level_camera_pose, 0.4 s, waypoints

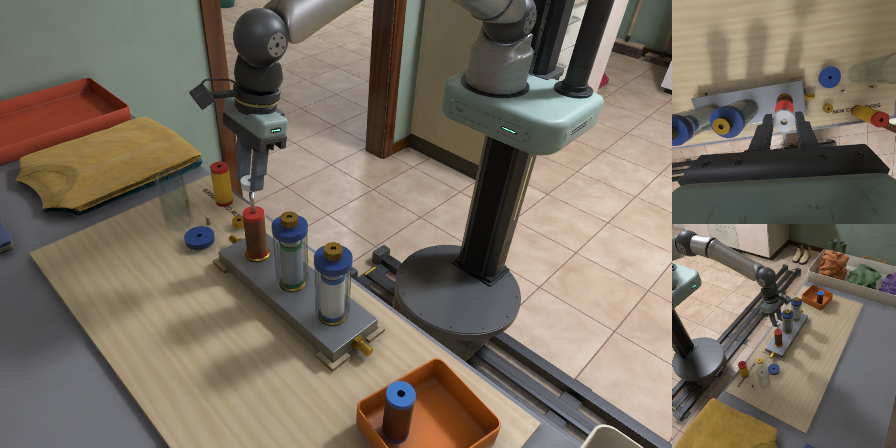R -133 481 716, -14 98 -11, -63 0 78, 31. Base. Camera 688, 1 63 78, 100 -1 0
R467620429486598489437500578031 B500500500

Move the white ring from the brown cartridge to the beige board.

R475619431486598489437500578022
